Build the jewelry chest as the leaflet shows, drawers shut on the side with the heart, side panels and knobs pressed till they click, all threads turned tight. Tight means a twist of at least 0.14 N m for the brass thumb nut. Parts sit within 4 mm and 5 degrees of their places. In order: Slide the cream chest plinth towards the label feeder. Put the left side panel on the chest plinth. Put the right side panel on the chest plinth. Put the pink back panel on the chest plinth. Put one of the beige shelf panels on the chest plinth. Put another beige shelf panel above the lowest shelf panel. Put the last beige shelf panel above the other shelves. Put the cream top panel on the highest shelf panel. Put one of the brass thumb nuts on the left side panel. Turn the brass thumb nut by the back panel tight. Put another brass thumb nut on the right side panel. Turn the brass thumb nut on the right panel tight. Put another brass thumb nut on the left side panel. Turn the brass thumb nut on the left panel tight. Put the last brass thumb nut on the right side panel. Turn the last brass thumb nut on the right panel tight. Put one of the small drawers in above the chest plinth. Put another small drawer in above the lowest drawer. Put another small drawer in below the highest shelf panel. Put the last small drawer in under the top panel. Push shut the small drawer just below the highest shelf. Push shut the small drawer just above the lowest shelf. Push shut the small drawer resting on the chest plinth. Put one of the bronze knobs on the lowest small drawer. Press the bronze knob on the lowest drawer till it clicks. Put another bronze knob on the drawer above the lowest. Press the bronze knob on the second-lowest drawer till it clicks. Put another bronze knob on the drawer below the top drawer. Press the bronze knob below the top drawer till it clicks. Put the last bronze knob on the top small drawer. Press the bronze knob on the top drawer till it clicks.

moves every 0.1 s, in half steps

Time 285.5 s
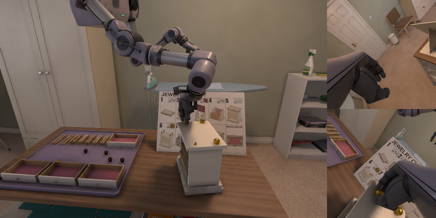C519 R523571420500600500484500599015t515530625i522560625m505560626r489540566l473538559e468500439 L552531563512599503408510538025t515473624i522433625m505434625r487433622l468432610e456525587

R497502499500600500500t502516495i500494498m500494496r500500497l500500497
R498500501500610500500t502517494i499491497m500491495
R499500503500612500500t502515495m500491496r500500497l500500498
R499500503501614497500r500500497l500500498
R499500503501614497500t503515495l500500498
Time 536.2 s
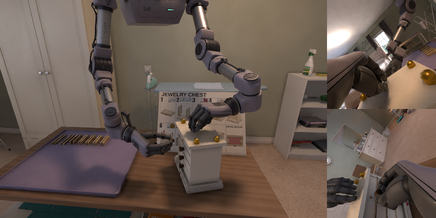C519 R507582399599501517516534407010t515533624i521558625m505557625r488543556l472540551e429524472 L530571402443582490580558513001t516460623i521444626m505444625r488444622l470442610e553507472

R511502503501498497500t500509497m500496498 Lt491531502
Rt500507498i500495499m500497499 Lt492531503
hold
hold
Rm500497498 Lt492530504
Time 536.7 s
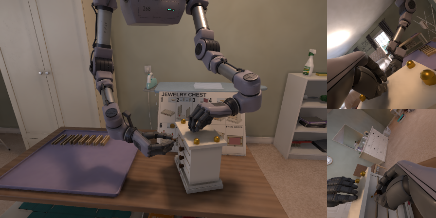C519 R507582399598500517516534407011t515532624i521558626m505558625r488543556l472540551e430524471 L530571402443581490580558513002t515460622i521444626m505444625r488444622l470442610e553507472

R507502501
R522504502
R529504503501502502500
R524502503
R515500503
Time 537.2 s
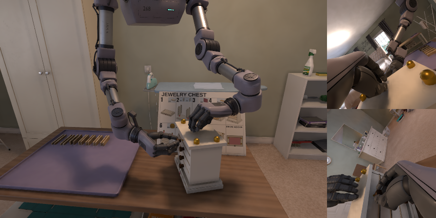C519 R512583399599501517515534407011t515532624i521558626m505558625r488543556l472540551e434525472 L530571402443582490580558513001t515460623i521444626m505444625r488444622l470442610e553507472

R510500502
R510500502
R510500502
R507500501
Rt501508498m500496499
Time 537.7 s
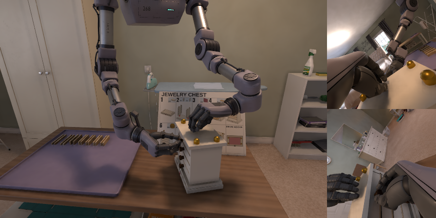C519 R514583400599501516515534407011t514532624i521558626m505558625r488543556l472540551e435525472 L530571402443582490580558513001t515460623i521444626m505444625r488444622l470442610e553507472

Rt502509498i500494498
Rt502511497m500495498
hold
R503498501
R497498499m500496498
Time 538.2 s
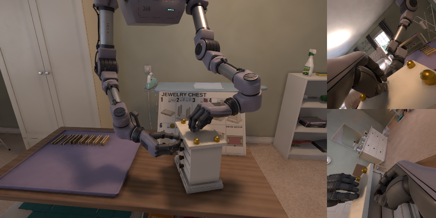C519 R514583400599501516515534407010t515532624i521558625m505557625r488543556l472540551e435525473 L530571402443582490580558513001t515460623i521444626m505444625r488444622l470442610e553507472

R495500498
Rt501509498m500497499
R498500501t501507498i500495498m500498499
R503500501
R505500502
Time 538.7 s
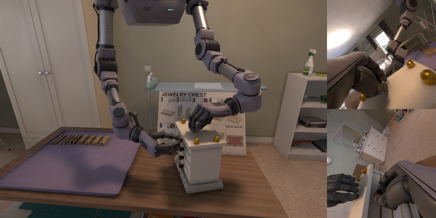C519 R513583399599501517515534407011t515532624i521558625m505557625r488543556l472540551e435525472 L530571402443582490580558513001t515460623i521444626m505444625r488444622l470442610e553507472

R508500502
R505500502
R503500501
hold
hold
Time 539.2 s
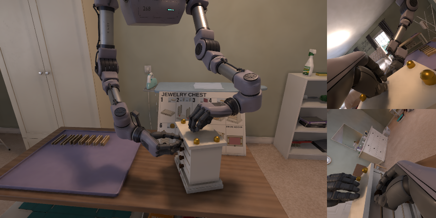C519 R514583400599501516515534407011t515532624i521558625m505557625r488543556l472540551e436525473 L530571402443582490580558513001t515460623i521444626m505444625r488444622l470442610e553507472

R503500501t501512497i499493498m500495498
R507500501t501515495i499492497m500494497
hold
Rt502516495i499491496m500493497
Rt502518494i499490496m500493497
Rt502520493i499489496m500492496
Rt502516495i499491497m500493497
Rt501505499i500497499m500498499
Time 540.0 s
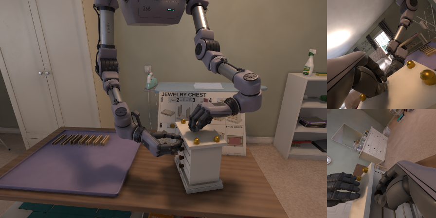C519 R515583400599501517515534407009t515533624i521558625m505557624r488543556l472540551e436525473 L530571402443582490580558513001t515460623i521444626m505444625r488444622l470442610e553507472

Rt500499500i500501500m500501500
Lt492531503
Rt500499500i500501500m500501500
Ri500501500m500501500
Rt500497500i500503500m500503500
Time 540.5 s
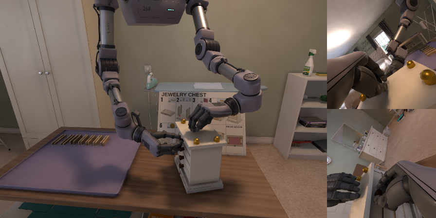C519 R515583400599501517515534407014t515530624i522560625m505559624r488543556l472540551e436525473 L530571402443582490580558513001t515460623i521444626m505444625r488444622l470442610e553507472

Rt500494500i501508500m500509500r500499503l500499502
R501500502r500499505l500499504
Rt500498500m500506501r500499505l500499504
Ri500501500m500502501r500499505l500499505
R497500499t500501500r500499504l500499504
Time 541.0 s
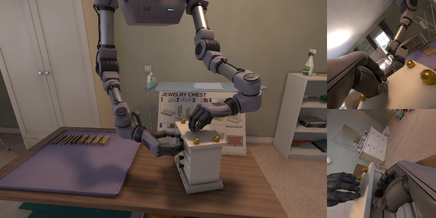C519 R515583400599501516515534407027t515526624i522567625m505568625r489541563l473539557e436525473 L530571402443582490580558513001t515460623i521444626m505444625r488444622l470442610e553507472

R493500499r500499504l500499504
R480500497
R473502496 Lt493530503
R480502497
hold
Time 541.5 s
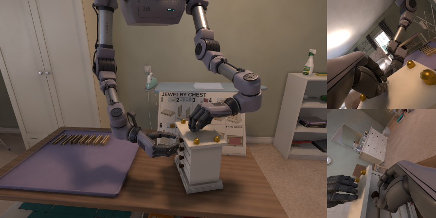C519 R511583399599501516515534407026t515526624i522567625m505568625r489541566l473538560e433525472 L530571402443582490580558513001t516460623i521444626m505444625r488444622l470442610e553507472

hold
Rt500502500i500499500m500498500
Rt500505500i500496500m500495500 Lt493529504
Rt500505500m500495500
Rt500505500i500496500m500495500 Lt493528504
Rt500504500i500496500m500495500 Lt493528504
